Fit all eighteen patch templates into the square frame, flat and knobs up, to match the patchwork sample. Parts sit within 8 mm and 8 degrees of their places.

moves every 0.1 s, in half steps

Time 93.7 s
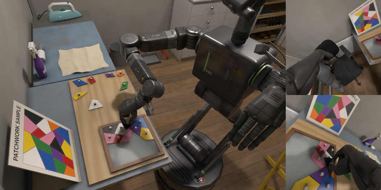C545 R493685393500600500400500503000t515537624i516559626m507544567r490541559l479540554e491630467 L574605331500600500579500561096t515512623i521394624m504394625r487393622l472396602e652602320

R543504441502580499500e546468364
R539506447500572500500e551460379
R531508460498558501500e545466410
R521510474498540501500e535478437
R509516489500522500500e522494465
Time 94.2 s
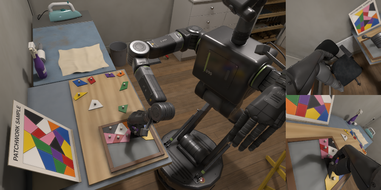C545 R501688381500600500415500553000t515537624i516559625m507544566r490542559l479540554e501623442 L574605331500600500579500561096t515512623i521394624m504394625r487393622l472396602e652602320

R503522497
R501518502t502505499
hold
hold
hold
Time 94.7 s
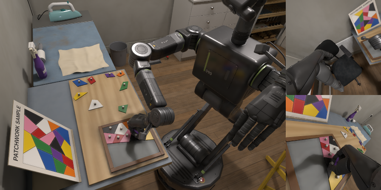C545 R502691381500600500417500556000t516536624i516559625m507544566r490542559l479540554e503624440 L574605331500600500579500561096t515512623i521394624m504394625r487393622l472396602e652602320

hold
hold
R498498505
hold
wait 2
R503502501500496500500
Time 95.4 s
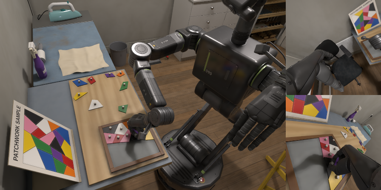C545 R502691381500600500417500556000t516536624i516559625m507544566r490542559l479540554e503624440 L574605331500600500579500561096t515512623i521394624m504394625r487393622l472396602e652602320

R504506501500494500500
R504512501
R503512503
R500508506
R499504511
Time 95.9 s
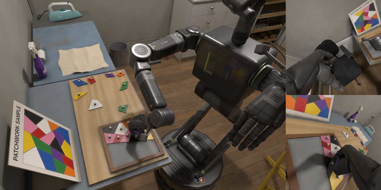C545 R502693381500600501416500554000t516536624i516559625m507544566r490542559l479540554e503626440 L574605331500600500579500561096t515512623i521394624m504394625r487393622l472396602e652602320

R499502511
hold
R501500504t499506498
hold
hold
hold
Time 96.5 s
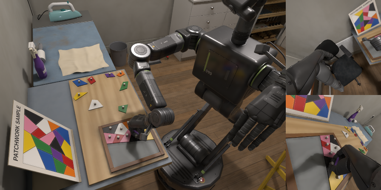C545 R502694382500600500416500554000t516536624i516559625m507544566r490542559l479540554e502626441 L574605331500600500579500561096t515512623i521394624m504394625r487393622l472396602e652602320

Rt500504499i500496499
R501496502t500501500i500499500
R501494502t500499500i500501500
R501492502t500499500i500501500
R501486502t500498500i500502500
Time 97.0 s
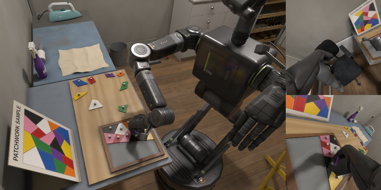C545 R502693382500600501416500554003t516535624i516560626m507544566r490542559l479540554e502626441 L574605331500600500579500561096t515512623i521394624m504394625r487393622l472396602e652602320

R498478505t500498500i500503500
R491466516498500501500t500494500i500506500m500500501r500500501l500500501
R479458532t500492500i499506500m500500502r500500502l500499502
R461464560500502500500r500501503l501498503e470462555
R444476585500504500500m500500502r500500503l501498503e464462574
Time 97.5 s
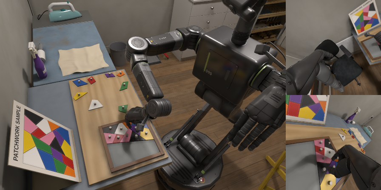C545 R497686389500600500416500554014t515527625i515567626m507544568r490542561l479539556e499621447 L574605331500600500579500561096t515512623i521394624m504394625r487393622l472396602e652602320

R431488606500506500500m499500502e459472597
R425494615500506500500r500500502l500500502e461484613
R422498618500506500500m500500502r500500502e467490619
R422498618500506500500m500500502e476492616
R422498618500506500500m500500502r500499501l500501501e484492620
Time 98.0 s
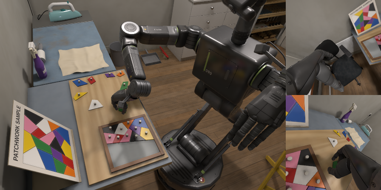C545 R479685415500600500419500558015t515526624i515568626m506544571r490542564l479539559e490616472 L574605331500600500579500561096t515512623i521394624m504394625r487393622l472396602e652602320

R422498618500506500500m500500502e492494619
R422498618500506500500m500500502r500499501e500498616
R422498618502506499500m500500502e507502612
R422498618503506501500m500500502r500499501e514498607
R421498616501506502500e519498597
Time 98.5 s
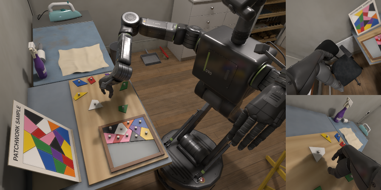C545 R460685442500600500422500562015t515526624i515568626m506543574r490541566l479539559e490616499 L574605331500600500579500561096t515512623i521394624m504394625r487393622l472396602e652602320

R420498618501506502500
R422498618500506500500
R424498617500506500500
R425500615500506500500
R428506609501506502500e522506552
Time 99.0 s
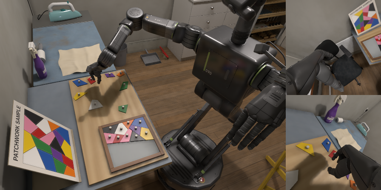C545 R441686469501600500425501566015t515526624i515568626m506543574r490540566l479539559e495618519 L574605331500600500579500561096t515512623i521394624m504394625r487393622l472396602e652602320

R434514599501506502500
R449524574
R465528552
R484520527
R495508510
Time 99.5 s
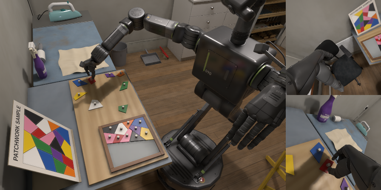C545 R431691483500600500426500567015t515526624i515568626m506543574r490540566l479539559e498620525 L574605331500600500579500561096t515512623i521394624m504394625r487393622l472396602e652602320

hold
hold
hold
hold
R502498495500502500500
hold
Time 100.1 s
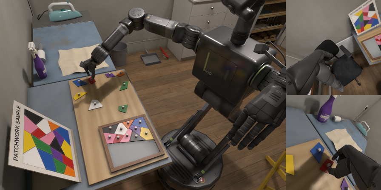C545 R431691483500600500426500568015t515526624i515568626m506543574r490540566l479539559e498620525 L574605331500600500579500561096t515512623i521394624m504394625r487393622l472396602e652602320

hold
R502498499
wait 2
R502508499t499505500i500494500
R502518499
R502522499t500505500i501493500
